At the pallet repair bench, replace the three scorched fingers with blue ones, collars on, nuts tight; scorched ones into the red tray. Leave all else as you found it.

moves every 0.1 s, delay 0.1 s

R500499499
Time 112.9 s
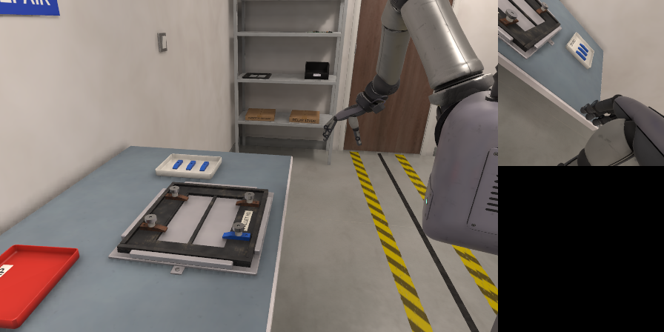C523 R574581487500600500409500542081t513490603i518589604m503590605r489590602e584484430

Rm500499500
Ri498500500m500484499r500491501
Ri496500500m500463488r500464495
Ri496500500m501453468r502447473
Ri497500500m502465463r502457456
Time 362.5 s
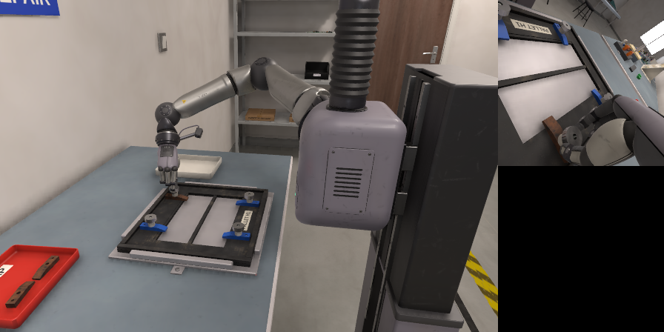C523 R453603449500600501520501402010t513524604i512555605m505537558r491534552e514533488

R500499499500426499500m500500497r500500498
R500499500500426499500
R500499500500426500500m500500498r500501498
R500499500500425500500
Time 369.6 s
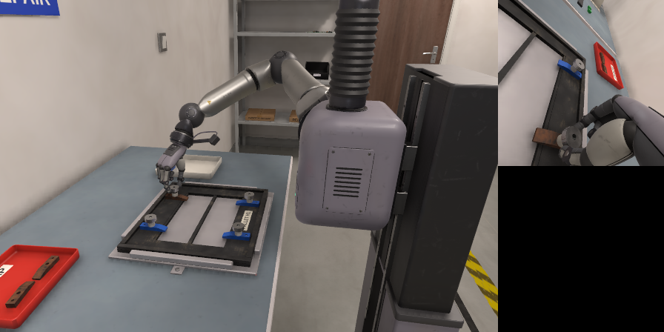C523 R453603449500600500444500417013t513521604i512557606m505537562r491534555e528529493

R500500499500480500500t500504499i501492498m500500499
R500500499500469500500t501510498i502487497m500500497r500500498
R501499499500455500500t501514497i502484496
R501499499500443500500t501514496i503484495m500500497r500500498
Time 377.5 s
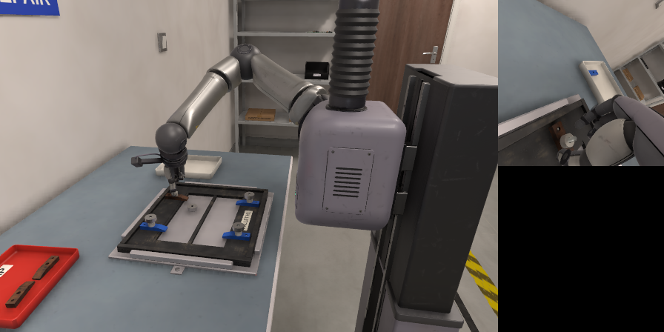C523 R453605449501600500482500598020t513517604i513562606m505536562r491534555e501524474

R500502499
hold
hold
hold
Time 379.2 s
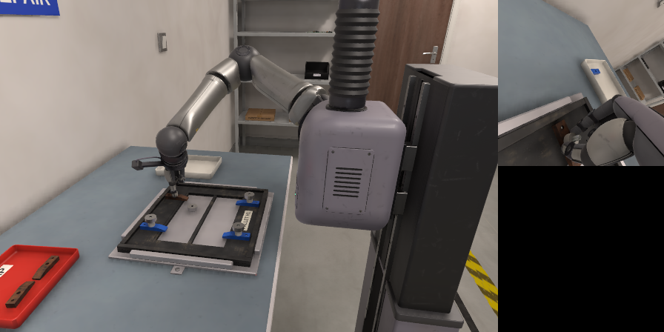C523 R453607449500600500482500598004t513526604i513549605m506537560r491534554e501525474

R501496499t501509498r500500498
R500493499m500500497r500500498
R500489499
R500484498m500500497r500500498
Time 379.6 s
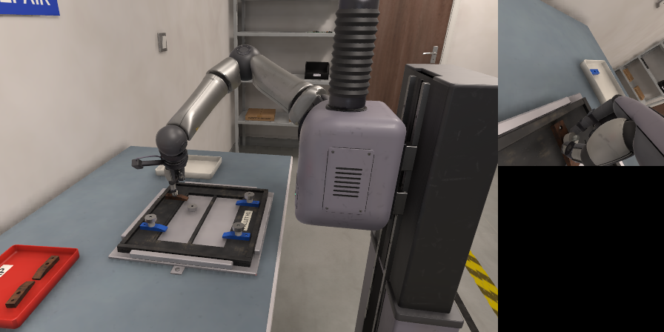C523 R453605449500600500482500598004t513526604i514549606m506537557r491534551e501524474

R501480499
R499479489500504500500m500500498r500501498
R496483472500510500500e486496482
R492493456500516500500m500501498r500501498
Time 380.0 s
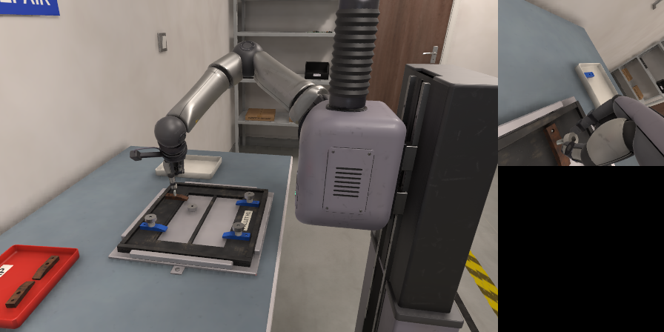C523 R453600448500600500484500599004t513526605i514549606m506537554r491534549e503522474

R490506446500520500500
R491516451500518500500
R495522467
R498522484
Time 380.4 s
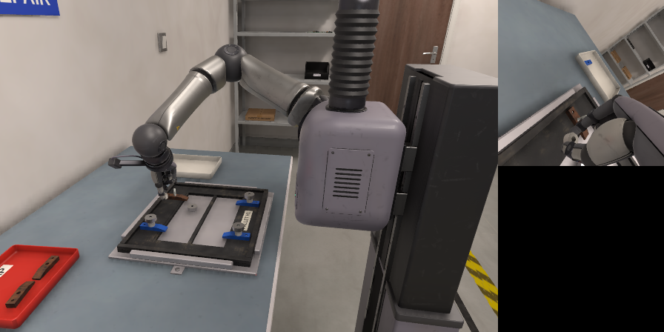C523 R450601433500600500503500600004t513526605i514549606m506538553r491535547e493523463

R500519495
R501515499
R501511499
R501508499t503509498i501491497r500501500
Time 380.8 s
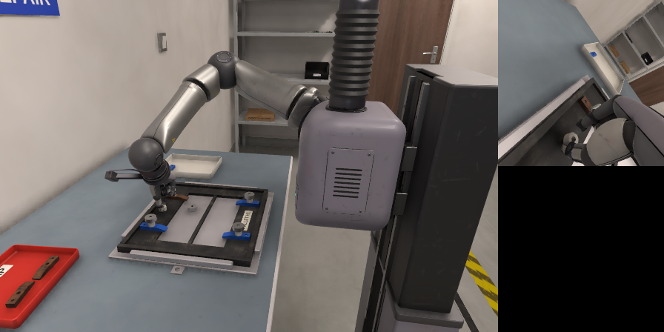C523 R450608431500600500506500600004t513526605i514549606m506538553r491535547e489527458

hold
hold
hold
R500500499t500505499i501495499
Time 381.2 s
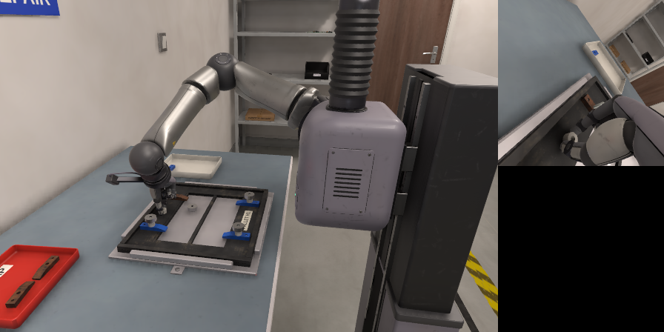C523 R450609431500600500505500600005t515526605i514549606m506538553r491536547e488528458

R500499499t499500500i500501500
Rt500499500i500502500
R500498500t500497500i500503500
R500496500t500496500i499504500
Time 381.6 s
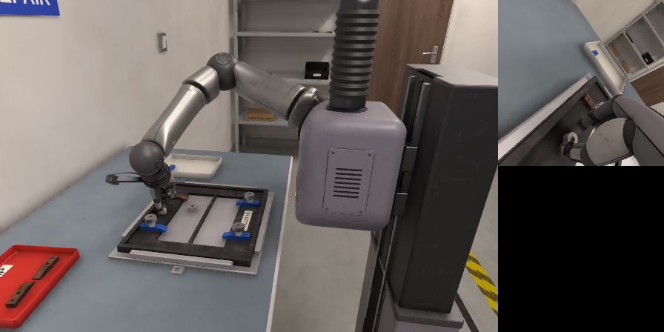C523 R450609431500600500505500600007t514524605i514550606m506538553r491536547e488528458

R501494500t499493500i499509500m500500502r500499502
R501490499t499497499m500497504r500499504
R501487499i500504499m500500504r500499504
R500483499m500500505r500499505
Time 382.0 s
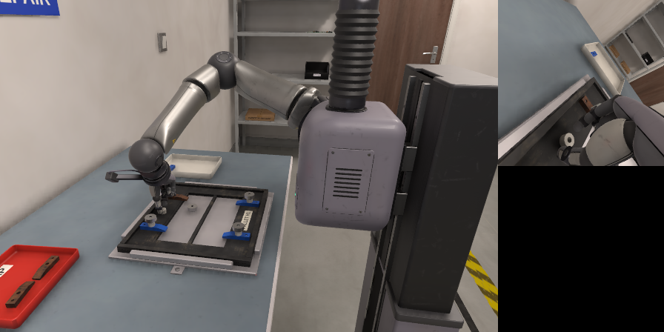C523 R450607431500600500505500600015t514519605i513559606m506536556r491535550e489527458

R501480502500501500500m500500505r500499504
R504477517500503500500t499500500i499500500m500500505r500499503
R507478534500506500500r500500502
R510485548500508500500r500500501
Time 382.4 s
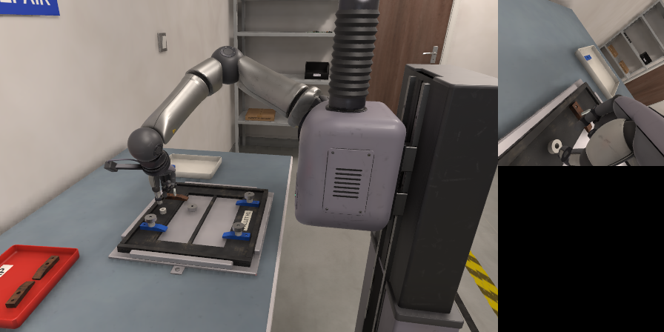C523 R450601433500600500507500600015t513520604i513558605m506536561r491534555e491524460

R511495552500508500500
R509508539500506500500
R505520522
R502525507
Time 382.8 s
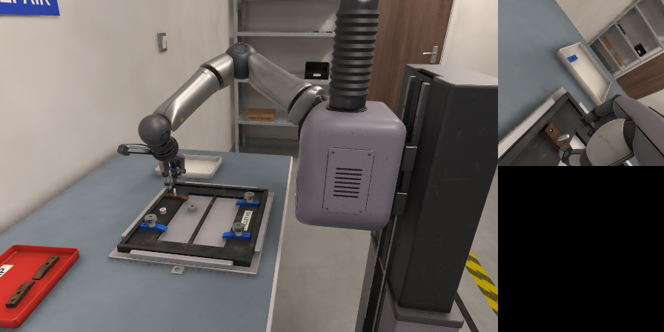C523 R453600448500600499515501599015t513520604i512559605m506537562r491534555e498523470

R500524501
R501519499
R501514499
R501508499
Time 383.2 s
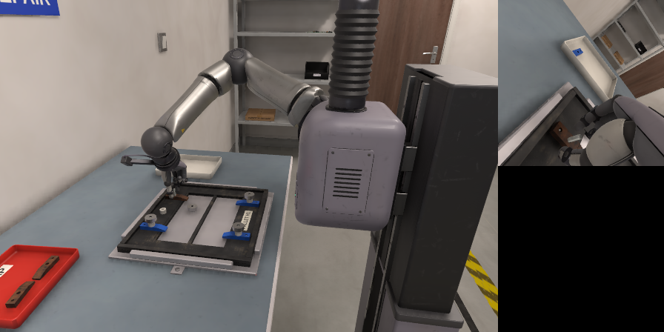C523 R453607449500600499516501599015t513520604i512559605m506537562r491534555e497526470

hold
hold
hold
Rt500504500i500496500
hold
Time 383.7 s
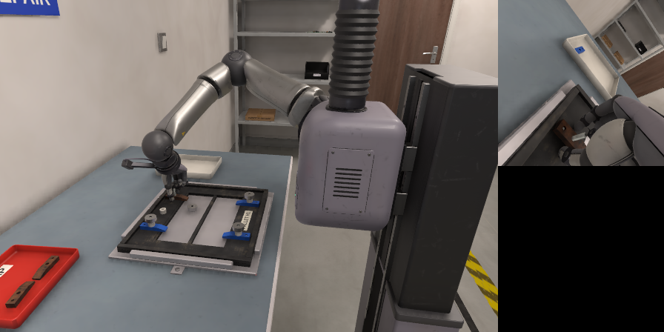C523 R453609449500600500516500599015t513520604i512558605m506537562r491534555e496527470

Rt500504500i500495500
Rt500504500i501495500
Ri501495500
Rt500503500i501495500
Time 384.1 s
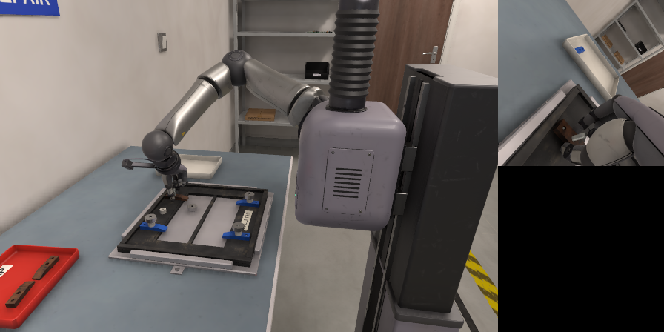C523 R453609449500600500516500599007t513525604i513553605m506537562r491534555e496527470

Rt500499500i500499500
Rt500504499i500496498
Rt501508498i501492497m500500497r500500498
Rt501510497i502491497
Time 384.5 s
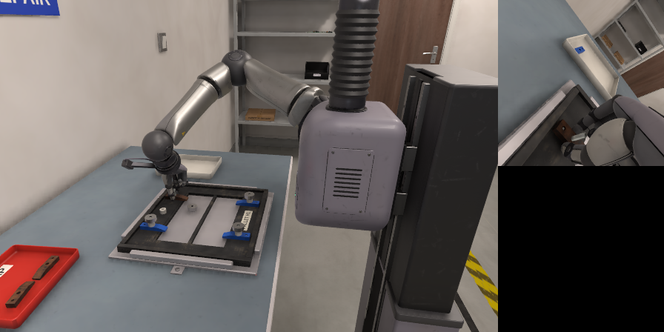C523 R453609449500600500516500599006t513525604i513551605m506537562r491534555e496527470

Rr500500497
R500496499i501491497m500500497
R500493499r500500498
R500487499m500500497r500500498
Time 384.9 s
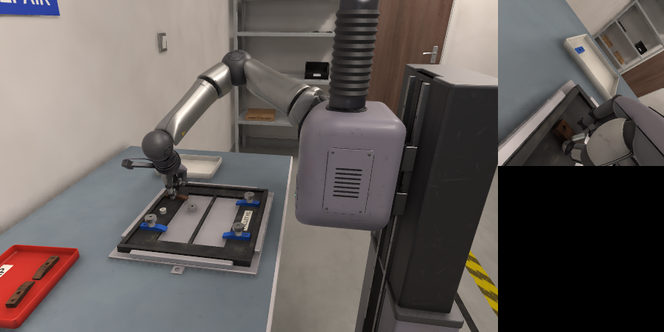C523 R453609449500600499516500599004t513527604i513551605m506537558r491534552e496527470

R501481499
R501474499m500500497r500500498
R500470498e508490503
R496472493500496500500m500500498r500501498
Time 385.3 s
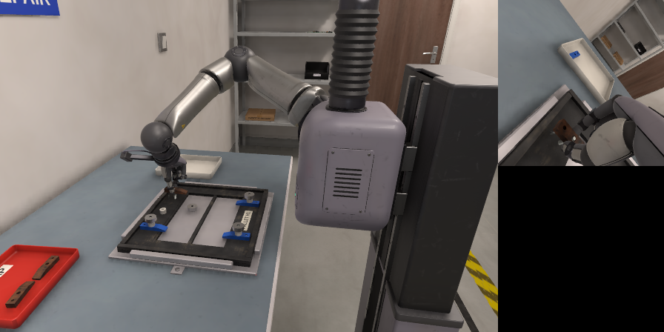C523 R453603449500600499516501599005t513527604i513551605m506537555r491534550e498525471

R490477487500491500500
R479481475501482500500t500508498m500501498r500501498
R469484465501475500500
R461486456501468500500
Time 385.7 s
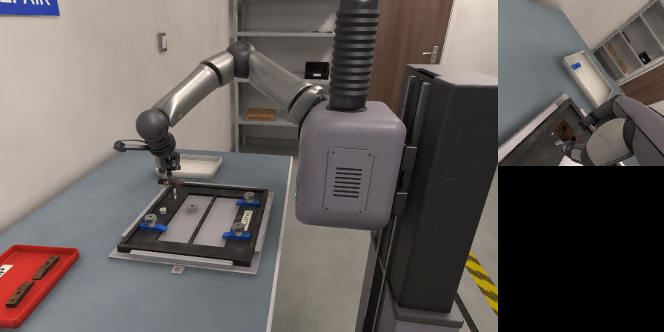C523 R449595445500600500504500600005t513526604i513551605m506538553r491535548e499522470

R458488451500465500500
R456489449500463500500
R455491448500462500500
R455493448500462500500
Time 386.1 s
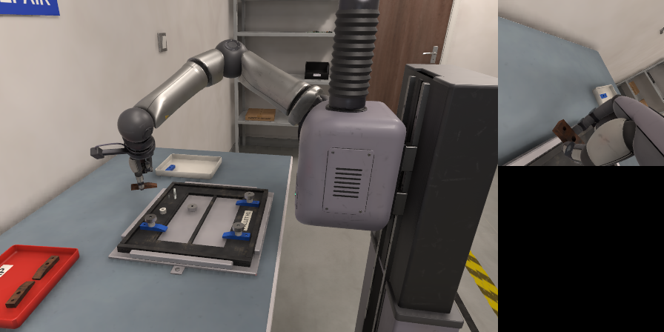C523 R436592430501600500467500594005t513526604i513550605m506538552r491535547e493521460

R455496448500462501500
R455498448500462501500
R455501448499462501500
R455506449499462501500
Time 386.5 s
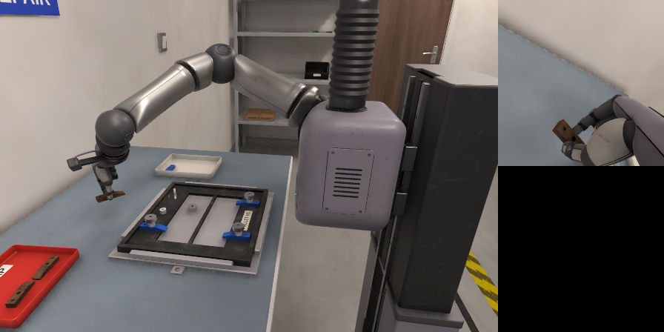C523 R421591414501600501432500573005t512526604i513550605m506538552r491535547e487522450

R455511449499462501500
R455519449500462501500
R455523449500462501500
R456524451500463501500
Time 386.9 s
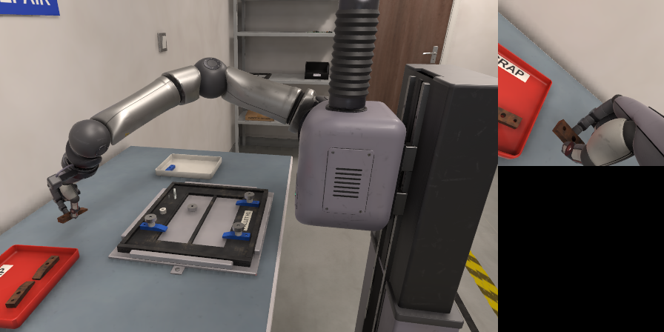C523 R407594397501600500408501539005t512526604i513550605m506538552r491535547e482529441

R458522454499465501500
R466517462499471501500
R475513472499479501500
R486507484500487501500
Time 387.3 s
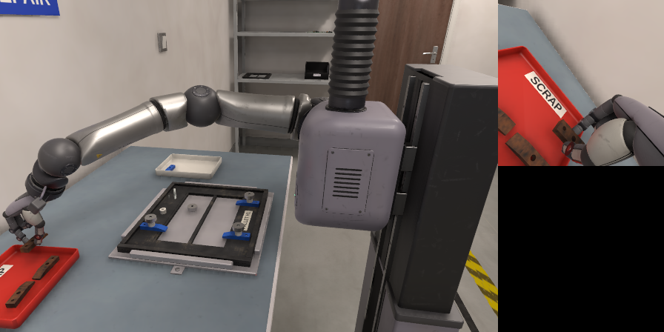C523 R395601383501600500400501503005t512526604i513550605m506538552r491535547e478542428

R493503492
hold
hold
hold
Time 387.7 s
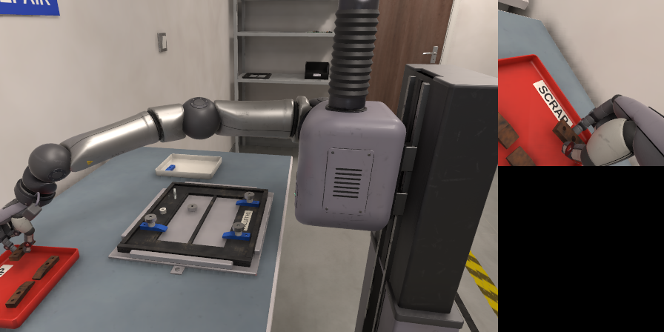C523 R392603380500600500400500495005t512526604i513550605m506538552r491535547e478548422

hold
R501504500
R502508500
R502515500
R501518500
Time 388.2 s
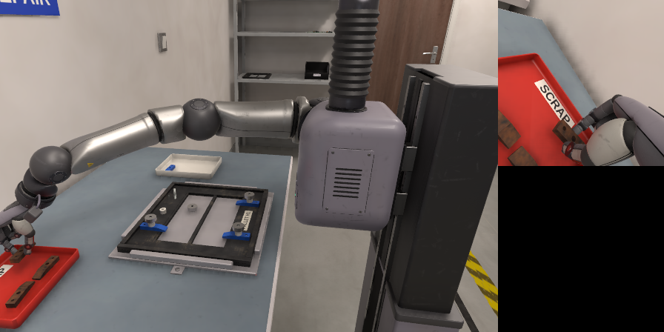C523 R392604380500600500400500495005t512526604i513550605m506538552r491535547e478548422

R501519500
R501517500
R501513500
R501509499
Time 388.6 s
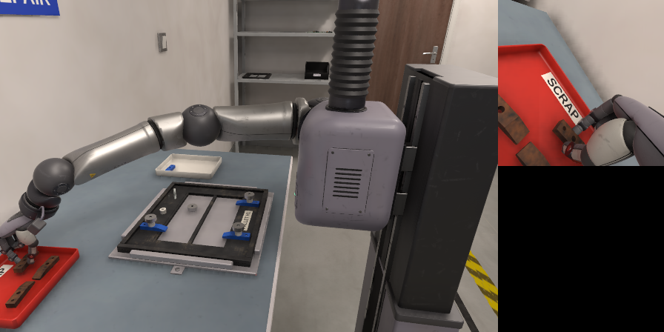C523 R392610380500600500400500495005t512526604i513550605m506538552r491535547e478551421

Rt502509498r500501500
hold
hold
hold
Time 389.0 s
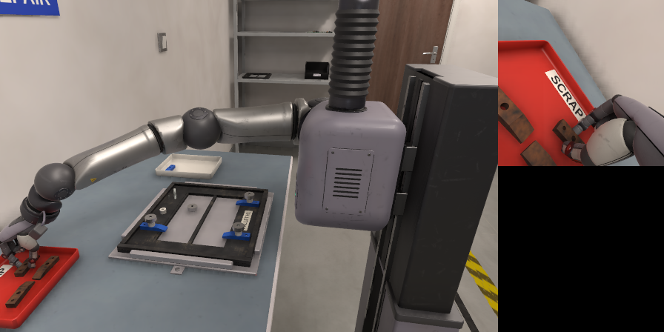C523 R392612380500600500400500495005t513526604i513550605m506538552r491536547e478553421

hold
Rt500504499i500496499
R501498500t499500500i500499500
Rt500498500i500501500
R500497500t500497500i500503500
R500496500t501497500i500504500
R501493500t500496500i500505500m500500502r500499502
R501490500i500504500m500499505r500499504
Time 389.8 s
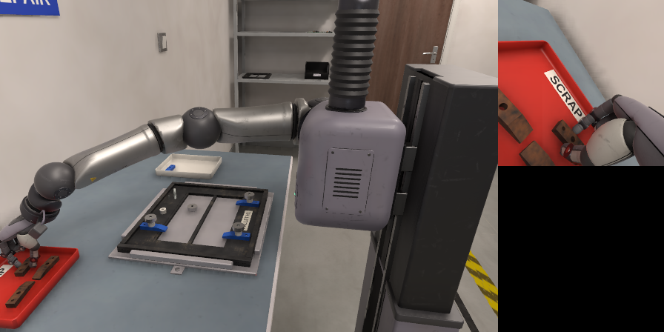C523 R392612380500600500400500495010t513523604i513554605m506538552r491536547e478553421

R501486500i500503500r500499504
R501481499m499500505r500499505
R501477499m499500505r500499504
R501472499m500500502r500499503
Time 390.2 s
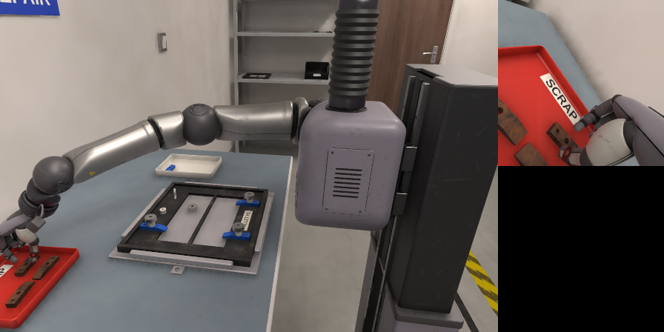C523 R392608380500600500400500495014t513520604i513558605m506537557r492535552e478551422

R501470500m500500502r500500502
R501473500m500500502
R501480500
hold
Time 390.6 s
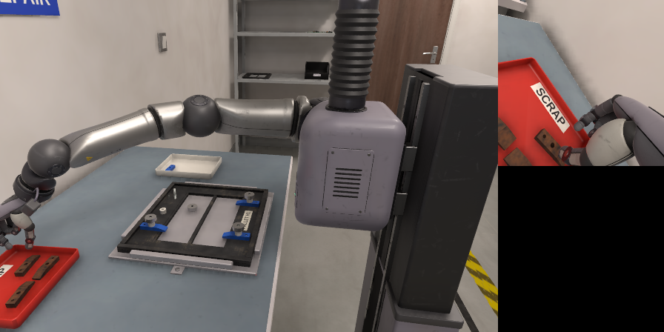C523 R392599380500600500400500495015t513520604i513558605m505537561r492534555e478546423

hold
hold
hold
hold
hold
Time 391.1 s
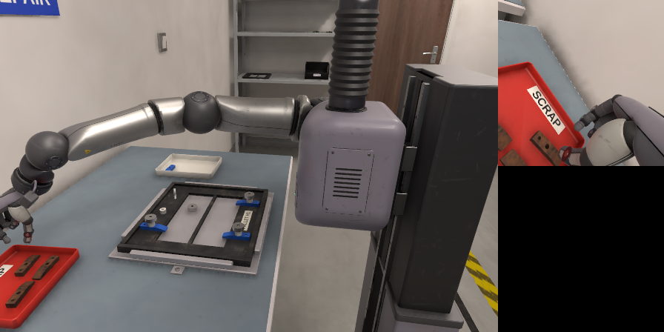C523 R392597380500600500400500495015t513520604i513558605m505537562r492534555e478545423

hold
R502499500
hold
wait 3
B500497501
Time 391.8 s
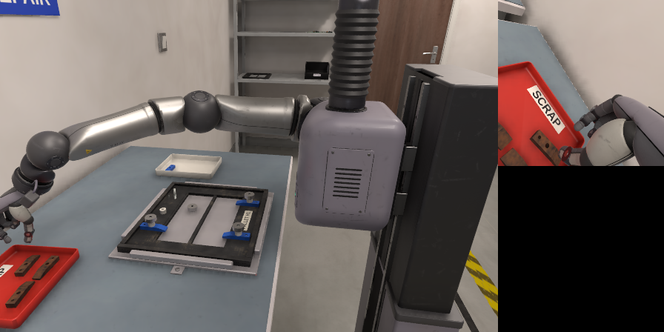C523 R392597380500600500400500495015t513520604i513558605m505537562r492534555e478544423

B500489506
B501477512
R501498502 B503464518
B504453523
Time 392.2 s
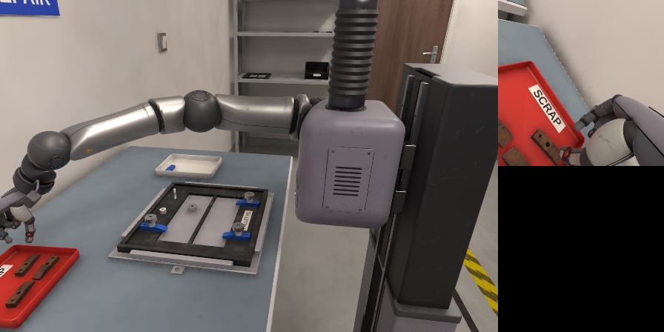C523 R393597381500600501400500494015t513520604i513558605m505537562r492534555e478544426

B504445528
R501499501 B505439531
B506435533
B506433534
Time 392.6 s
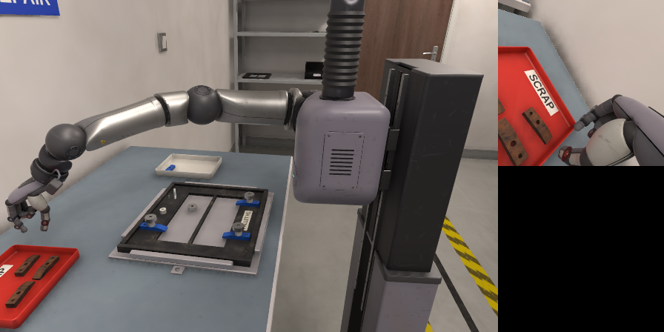C523 R395597391500600500401500486015t513520604i513558605m505537562r492534555e476544442

B505435533
B505439531
B504445528
B504452524
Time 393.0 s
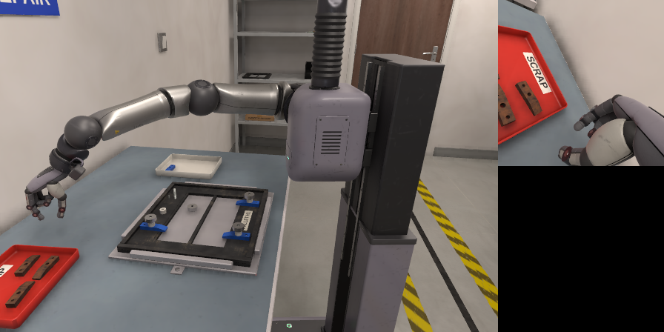C523 R396597403500600500403500476015t513520604i513558605m505537562r492534555e473544461

B503462519
B502474514
B501487507
hold
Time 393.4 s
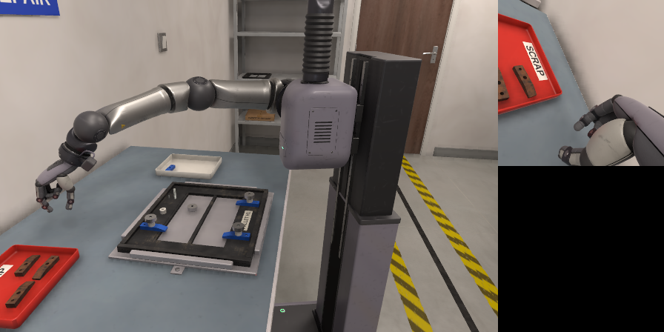C523 R397597410500600500404500471015t513520604i513558605m505537562r492534555e469544473

hold
hold
hold
hold
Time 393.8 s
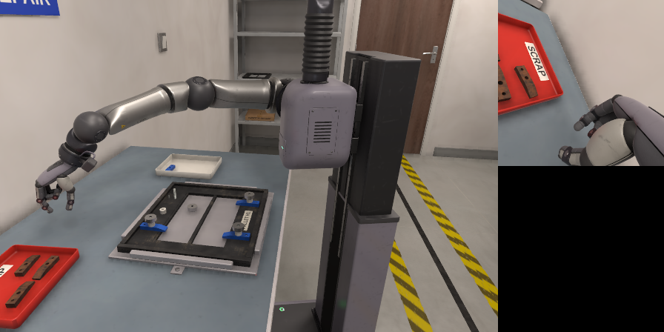C523 R397597410500600501405500470015t513520604i513558605m505537562r492534555e469544473

hold
hold
R504497506500507500500
R507495513500515500500
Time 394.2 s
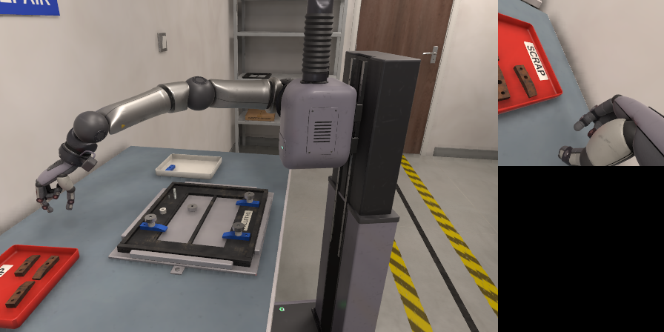C523 R397597410500600500404500470015t513520604i513558605m505537562r492534555e469544473

R513492526500529500500
R518491538500542500500
R521489548500553500500
R523489553500559501500
